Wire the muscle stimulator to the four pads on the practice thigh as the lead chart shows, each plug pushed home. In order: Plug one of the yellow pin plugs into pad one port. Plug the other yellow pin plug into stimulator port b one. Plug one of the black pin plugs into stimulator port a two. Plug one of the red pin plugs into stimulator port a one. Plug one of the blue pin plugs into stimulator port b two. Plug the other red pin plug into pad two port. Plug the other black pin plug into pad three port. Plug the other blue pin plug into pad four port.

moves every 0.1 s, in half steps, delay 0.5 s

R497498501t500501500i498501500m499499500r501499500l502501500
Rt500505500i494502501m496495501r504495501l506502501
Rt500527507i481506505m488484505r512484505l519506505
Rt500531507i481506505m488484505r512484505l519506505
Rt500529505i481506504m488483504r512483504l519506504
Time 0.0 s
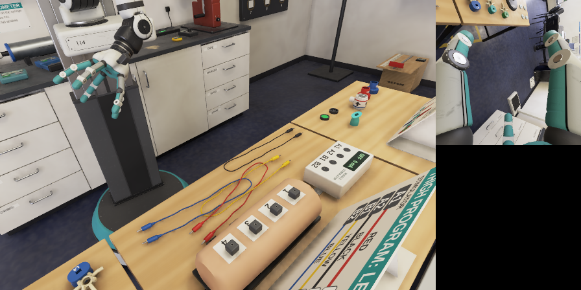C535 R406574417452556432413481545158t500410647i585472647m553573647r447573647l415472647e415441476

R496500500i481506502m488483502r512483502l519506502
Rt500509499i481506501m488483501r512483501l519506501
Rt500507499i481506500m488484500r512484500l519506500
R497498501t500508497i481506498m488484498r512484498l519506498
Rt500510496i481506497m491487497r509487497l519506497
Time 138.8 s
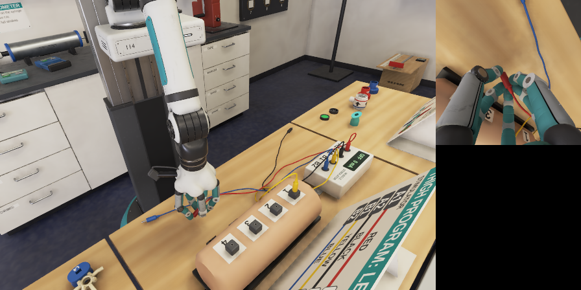C535 R479632364499600499583501556019t500473651i512498647m507511647r493510647l488497647e459480410

Rt500512497
Rt500520490m497496498
Rt500520489
Rt500520488
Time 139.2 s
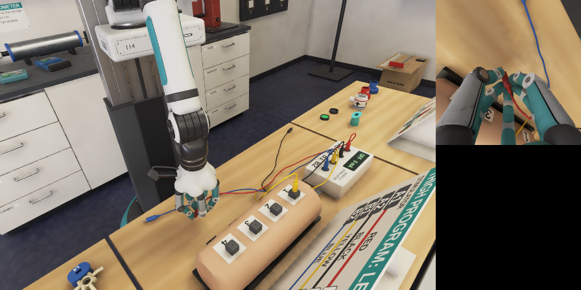C535 R479632364499600499583501556015t500477650i512497647m507509647r493509647l488497647e459480410

Rt500519487i492499496m495493496r504494496
Ri492498496m495491494r504491495l506499497
hold
Ri493497497
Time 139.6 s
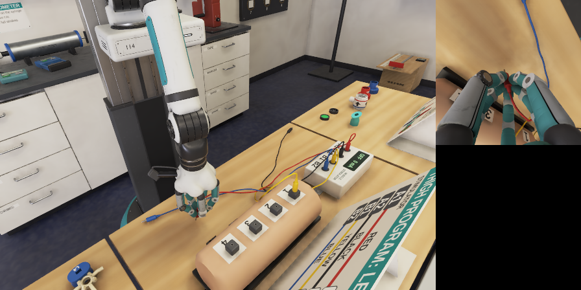C535 R479632364499600499583501556008t500487647i513499648m507510648r494509648l488498647e459480410

hold
hold
Rt500507499m496491495r505492495
Rr505491495
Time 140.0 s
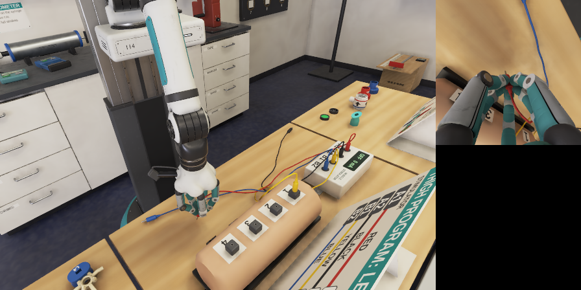C535 R479632364499600499583501556008t500489646i512500647m506511648r494510648l488499646e459480410

hold
Rt500508498i492499496l506500497
Rt500509498
Rt500510497i492500496
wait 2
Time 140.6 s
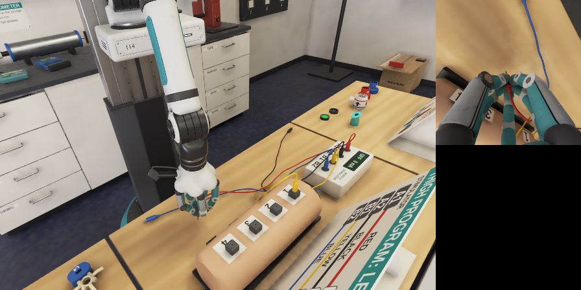C535 R479632364499600499583501556007t500486649i513498647m507509647r494509647l488497647e459480410

hold
hold
R500476500498500499500
R503448499
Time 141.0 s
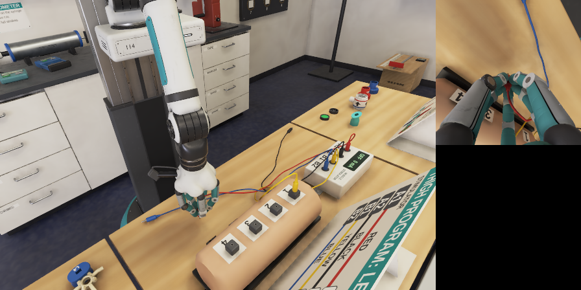C535 R479632364499600499583501556007t500487650i513498647m507509647r494508647l488497647e459480410

R510424498495498498500
R519408497489498495500
R534398493484498491500
R546396490481496489500
R564408485483496488500
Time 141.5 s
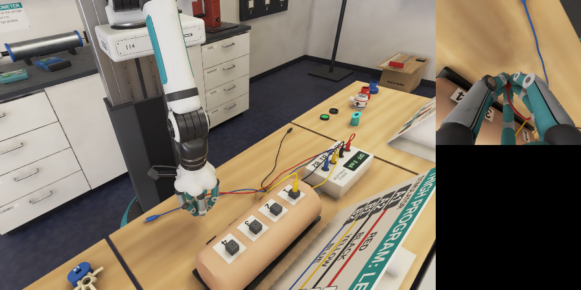C535 R479628364499600499583502556007t500487650i513498647m507509647r494508647l488497647e458475412

R581426479487496490500
R595456474494496493500
R597482473502496496500
R583496476509498500500
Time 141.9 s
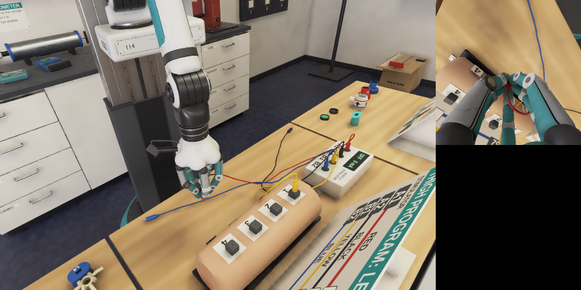C535 R485608363504599489582503557007t500487650i513498647m507509647r494508647l488497647e457459423

R568498480512498503500
R553498484515498507500
R543500486515498507500
R533510491513498506500
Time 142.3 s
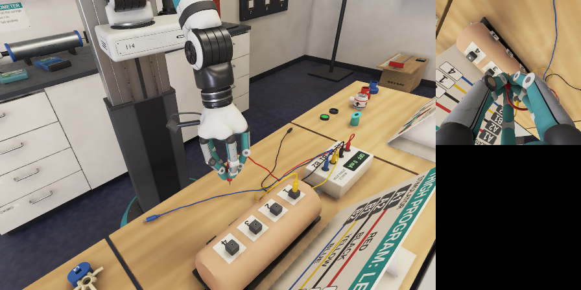C535 R504594357510598482580503560007t500487650i513498647m507509647r494508647l488497647e462459427

R525520494511500505500
R516528494507500503500
R508532497
R500520500500500500500
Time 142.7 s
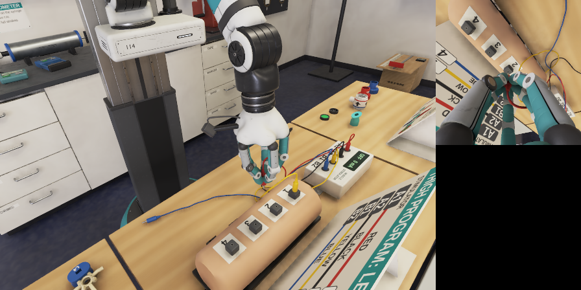C535 R519594353507599491579500561007t500487650i513498647m507509647r494508647l488497647e469469423

R498504499
hold
hold
R496508500
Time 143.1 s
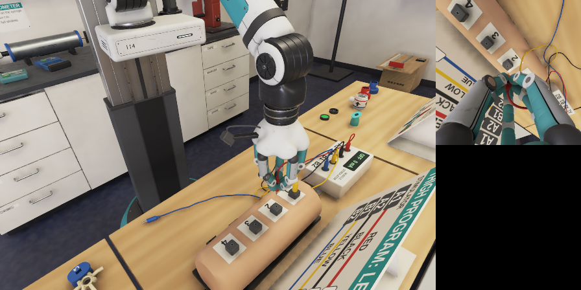C535 R525600351503600499579498561007t500487650i513498647m507509647r494508647l488497647e473479420

R496518500
R496518500499500502500
R496512498
R497508501
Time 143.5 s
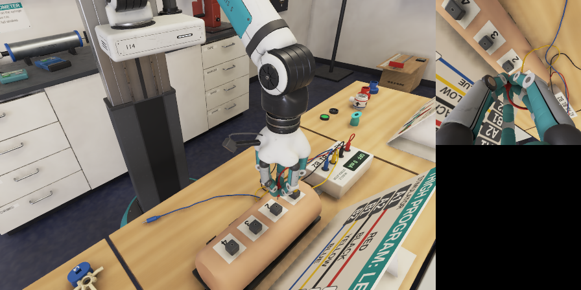C535 R525602351503600499579499561007t500487650i513498647m507509647r494508647l488497647e474479419

R497506501
R497506501
R497506501
R497504501
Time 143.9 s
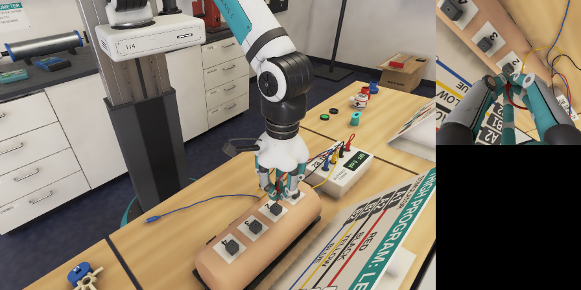C535 R525605351502600498579499561007t500487650i513498647m507509647r494508647l488497647e474482418

R497504501
R497506501
R497506501
hold
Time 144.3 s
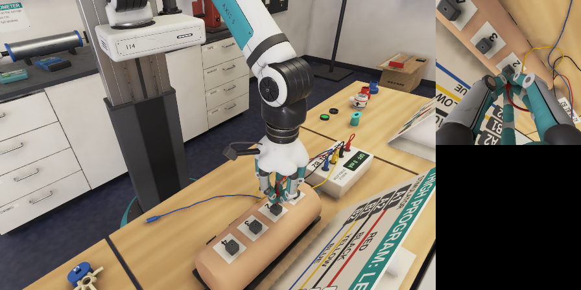C535 R525607351502600498579499561007t500487650i513498647m507509647r494508647l488497647e475483418

hold
R497508503t500507494
R497514503t500509493
R497516501t500509492
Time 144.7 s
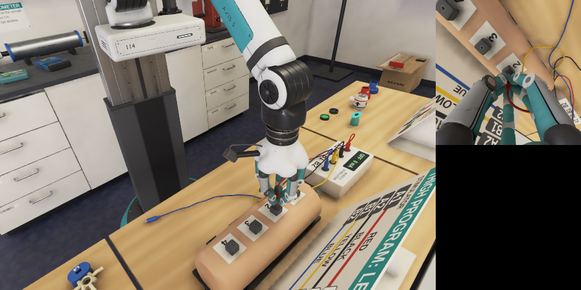C535 R525608351502600498579499561007t500487650i512498647m507509647r494508647l488497647e475484418

R496514500t500516487
R495518502t500520485
R495520502t500525484
R493520501
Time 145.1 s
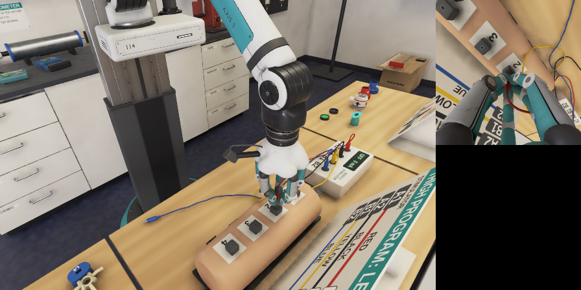C535 R525609351502600498579499561007t500486649i512498647m507508647r494508647l488497647e475485418

R494520499502500501500
R496520500t500504501
R499520502t500508500
R499520506t500512498
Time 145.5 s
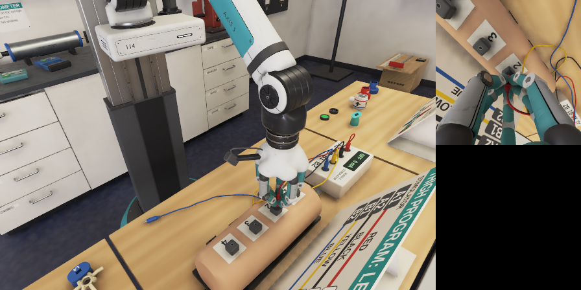C535 R525611351502600498579499561007t500488646i512499647m506509647r494509647l488498646e475486417

hold
R496518505t500517491
R496510505t500519486
R496508505
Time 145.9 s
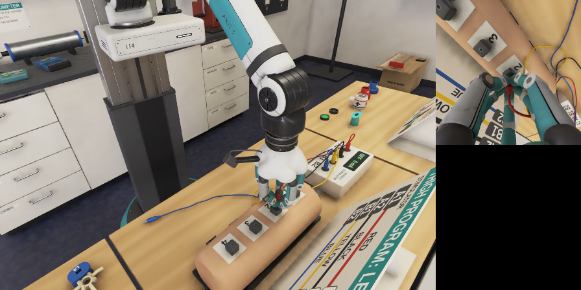C535 R525611351502600499579499561007t500489649i512499647m507510647r494510648l489498646e475487417

R496506505
hold
R497504503
hold
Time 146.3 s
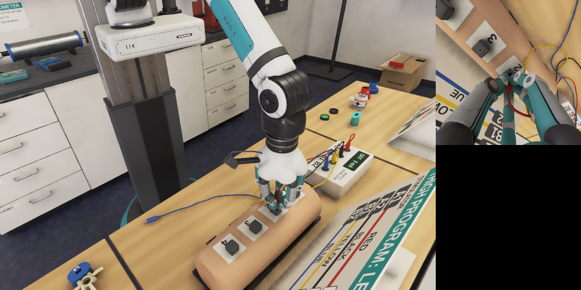C535 R525612351502600498579499561007t500489650i513499647m507510648r494510648l489498646e475487417

hold
R497508503
R497512503
R497514503
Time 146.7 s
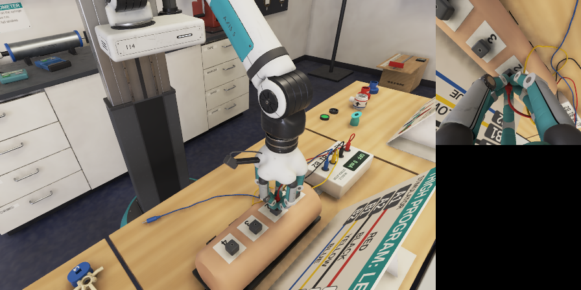C535 R525612351502600499579499561007t500489648i513499647m507510648r494510648l489498646e475487417

R495516502
R497516503
R499516502
R500516504
R499516506
R498514505
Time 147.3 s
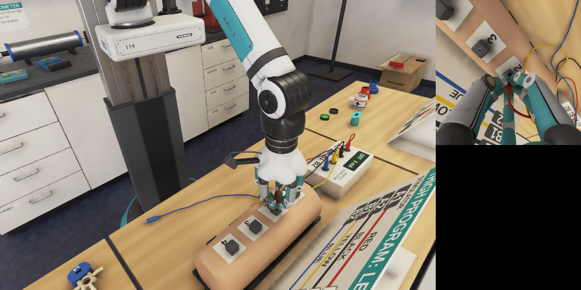C535 R525612351502600498579499561007t500489648i513499647m507510648r494510648l489498646e475487417

hold
R496510505
R496508505
hold
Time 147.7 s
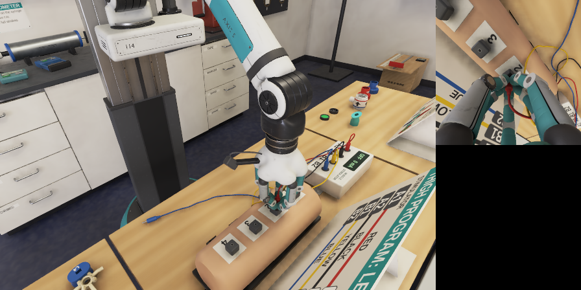C535 R525612351502600498579499561007t500490648i513499647m507510648r494510648l489498646e475488417

hold
Rt500489499i508498500m505507500r495507500l492497500
hold
Rt500489499i508498500
Rt500487499i508497500m505507500r495507500l491497500
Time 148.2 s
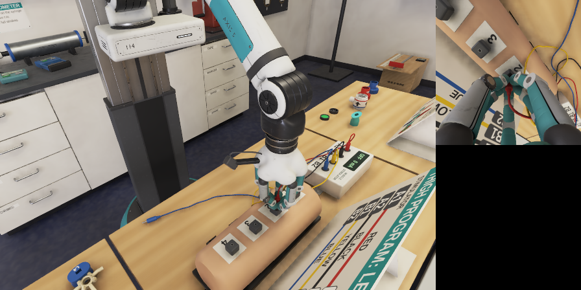C535 R525612351502600499579499561007t500490648i513499647m507511648r494510648l489498646e475487417

R497496501t500495500i503497500m503503500r497503500l495498501
Rt500499501m502501500l497499501
Rt500503501r499500500l500499501
Rt500503500i499499500
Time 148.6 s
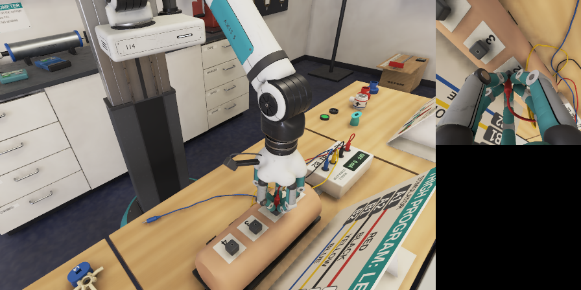C535 R525614351502600499579499561024t500479647i520497647m511517647r489516648l482495646e475488417

Rm500500499
Rr500500499
hold
hold
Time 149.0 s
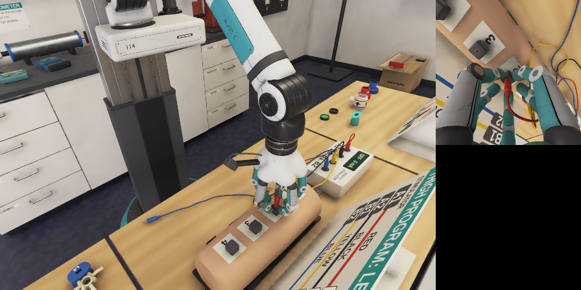C535 R525613351502600499579499561030t500476647i522494646m514518647r487518647l478493647e475488417

Rt500486500i504498500m505507500r495507500l496499500
hold
hold
hold
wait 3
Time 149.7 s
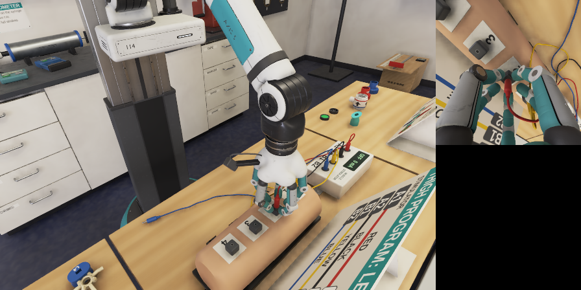C535 R525613351502600499579499561037t500471647i522493646m515520646r485520646l477493646e475488417

hold
hold
R497472501500502500500
R498444504500504500500
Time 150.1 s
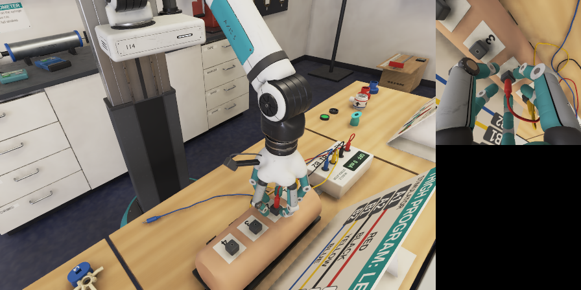C535 R525613351502600499579499561049t500463647i525492646m518525646r482525647l475492647e475488417

R504420506499514497500
R509410510498530495500
R515418515497548492500
R521438521498564490500
R526464525500572489500
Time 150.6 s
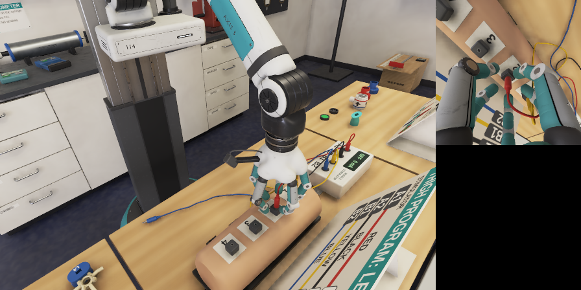C535 R525606351502600498581499559049t500463647i525492646m518525646r482525647l475492647e475483418

R526484529500572489500
R525500542504572491500
R524508554508572492500
R522516569510572493500
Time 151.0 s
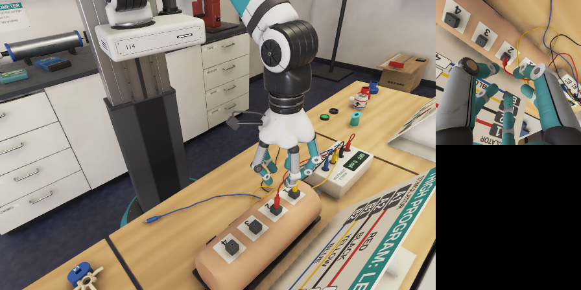C535 R529591354506600495596495529049t500463647i525492646m518525646r482525647l475492647e473471424

R521522580511572496500
R521528590513572499500
R520534599514570502500
R520536603513566506500
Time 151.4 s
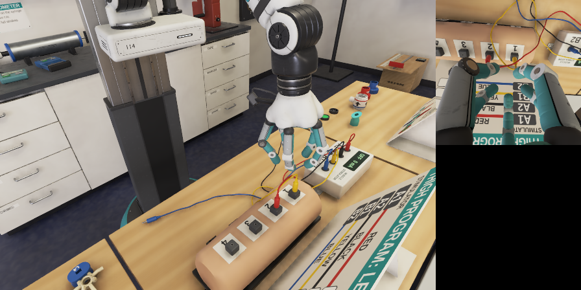C535 R536591365510599493594489467049t500463647i525492646m518525646r482525647l475492647e475467429

R520538607512564508500
R518540611511562509500
R516542610509560510500
R515540609506558511500
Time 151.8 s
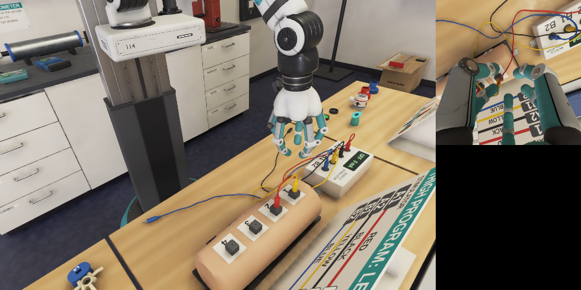C535 R541598386506600497563494423049t500463647i525492646m518525646r482525647l475492647e480465436

R516540612504556511500
R516538612501554507500
R516536612498554505500
R516532612496552505500
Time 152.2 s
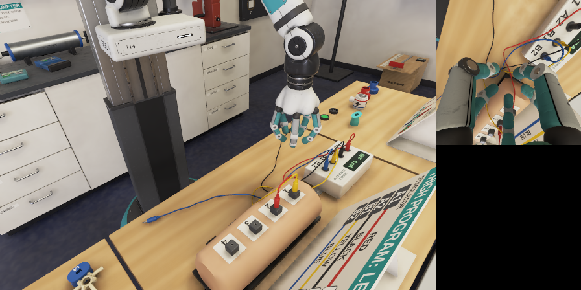C535 R545606407500600502526502404049t500463647i525492646m518525646r482525647l475492647e488468443

R513532613497548501500
R513530613495546496500
R512528610496542494500
R509530598497536492500
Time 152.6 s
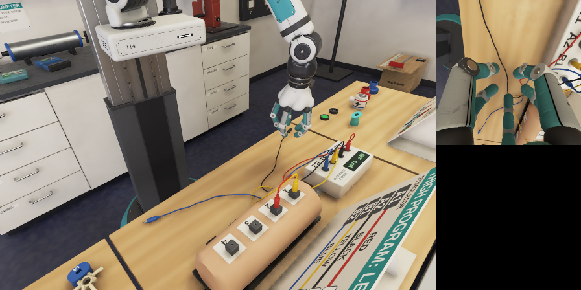C535 R550616435494600504479502402049t500463647i525492646m518525646r482525647l475492647e496471454

R507536578498528490500
R502538549499518493500
R499536526502510496500
R500520511
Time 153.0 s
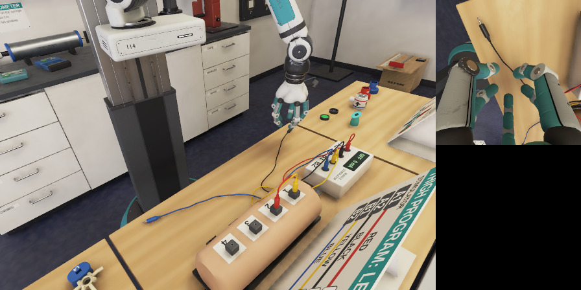C535 R553622457496600502451500413049t500463647i525492646m518525646r482525647l475492647e502473468

hold
R497498501
hold
R499500502
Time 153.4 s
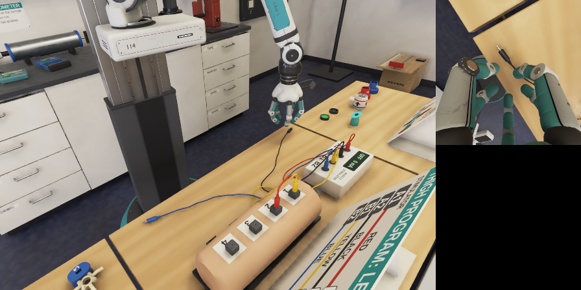C535 R555631469501600501438501421049t500463647i525492646m518525646r482525647l475492647e506478474

R510510502497500501500
R520520504497498503500
R520526505497498501500
R514528502497498501500
R506524501497498501500
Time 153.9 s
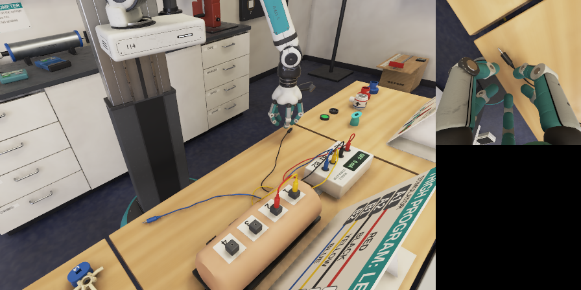C535 R555632470501600502438502422049t500463647i525492646m518525646r482525647l475492647e506479475

R500520500
R496516498
R496510498
R496508498502500496500
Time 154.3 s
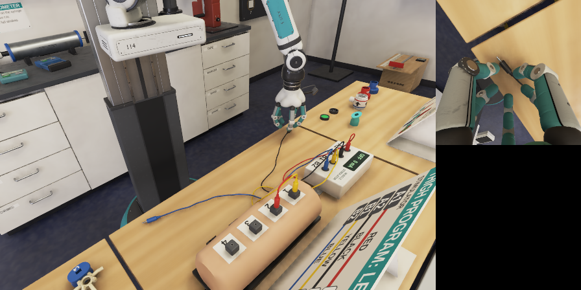C535 R559637470500600500439499421049t500463647i525492646m518525646r482525647l475492647e509486476

R496506498504500495500
R496504500503500497500
hold
hold
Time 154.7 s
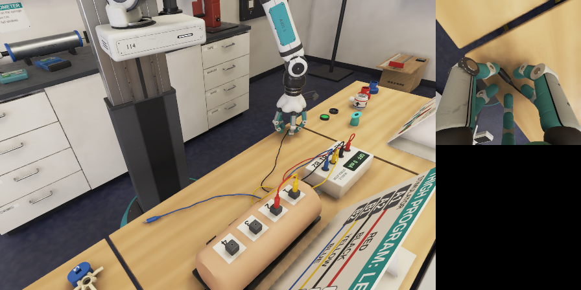C535 R560642470499600499439498420049t500463647i525492646m518525646r482525647l475492647e510490476

Rt500501500
hold
Rt500502500
hold
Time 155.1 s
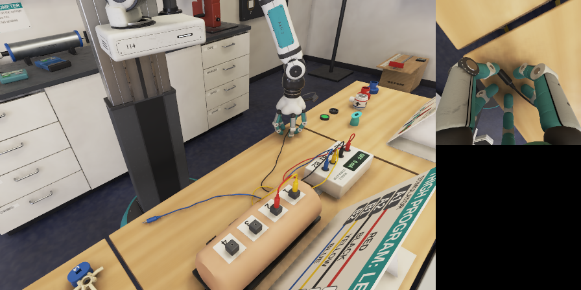C535 R560643470502600501440502420049t500463646i525492646m518525646r482525647l475492647e510490475

Ri496502501m497496501r503496501l504501501
Rt500499500
Ri496502501l504501501
Ri495501500m497496500r503496500l504501500
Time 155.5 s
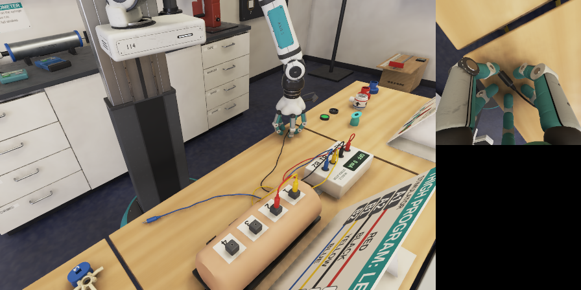C535 R560643470501600501439502420049t500464647i525492646m518525646r482525647l475492647e510490475

Ri495501500m496495499r503496500l504501500
Rr503496500l504501500
Ri496501500r503496500l504501500
Ri495502500r503495500l504502500
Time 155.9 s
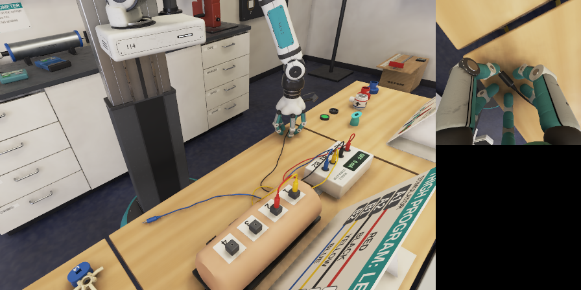C535 R559643470501600501439502420045t500464647i522493647m516522647r484522647l477493648e510490475

Ri495502499r503495499l504502500
Ri494502499r503496498l504502500
Rt500501499i493502497r501499498l505501499
Ri493502497r499502499l505501499
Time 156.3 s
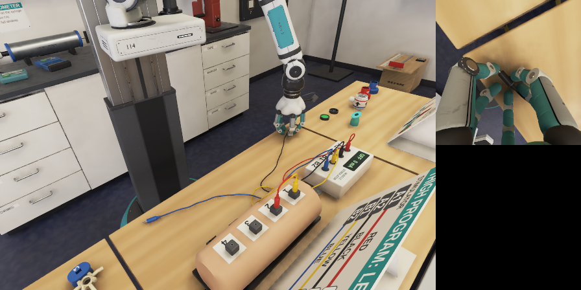C535 R559643470501600501439501420037t500463647i517494648m512517646r487518647l482494648e510490475

Ri492502496r497504500l506501498
R498498499t500500501i492502495r497505501
R498492499t500499501i492502496r499502501
R498484499
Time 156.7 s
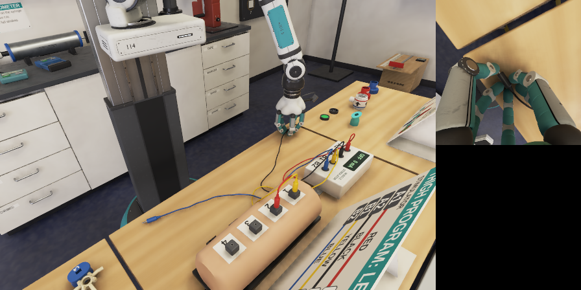C535 R559643470501600501439501420033t500463646i513496647m512517646r490513646l485496648e510490475

R497470501i494501497
R497458501l507500497
R497454501i495500497
R497458501l507501497
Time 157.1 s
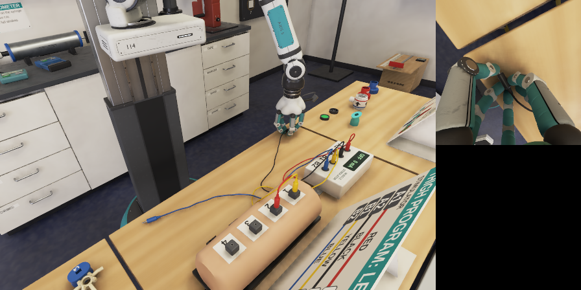C535 R559643470501600501439501420036t500464646i510497646m512517646r488517646l486496648e510490475

R497476501
R497492501
hold
hold
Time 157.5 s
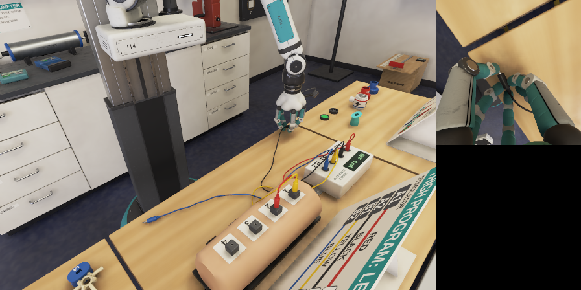C535 R560636470502600501439502420036t500464647i509498646m512517646r488517647l485496649e508483475

Rt500505502m497496500r503496500
Rt500508501
Rt500508501
Rt500508500m497496500r503496500
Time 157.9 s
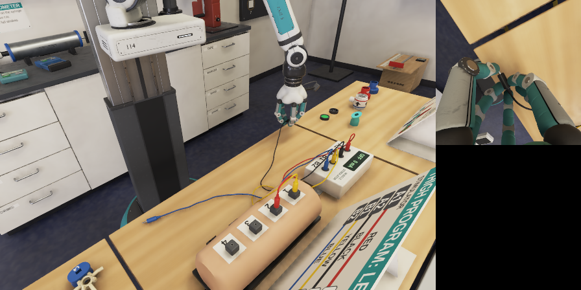C535 R559632470501600501439501420036t500464647i510498646m512517646r488517647l486497648e507481475

Rt500508500m497496500r503496500
Rt500509500
Rm497496500r503496500l506499498
hold
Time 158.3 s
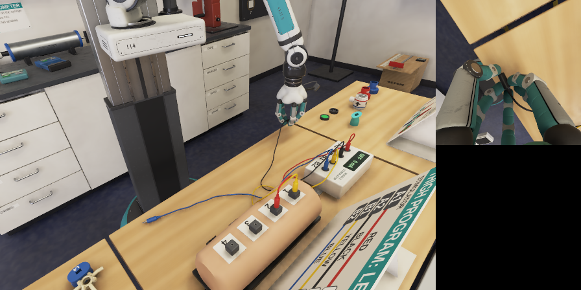C535 R559632470501600501439501420026t500470648i510498646m510513646r490513647l486497648e507481475

Rt500512497m497495498r503495498
Rm496494497r504493496
Rt500512497
Rt500512496l506500497
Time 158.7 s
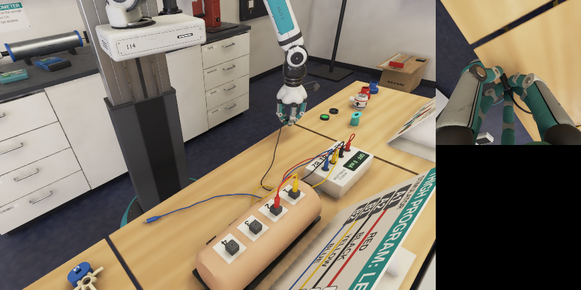C535 R559632470501600501439501420021t500472650i510498646m508512648r492512648l486498648e507481475

Rt500511497i495502497r503495498
Rt500512496
hold
hold
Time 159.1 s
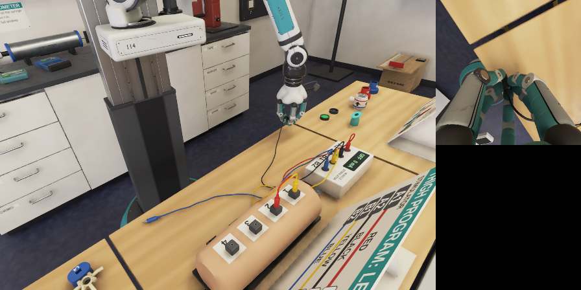C535 R559632470501600501439501420011t500481649i509497646m506509647r493509647l486497649e507481475

hold
R498494499
R495474496t500508496
R492450488501498498500
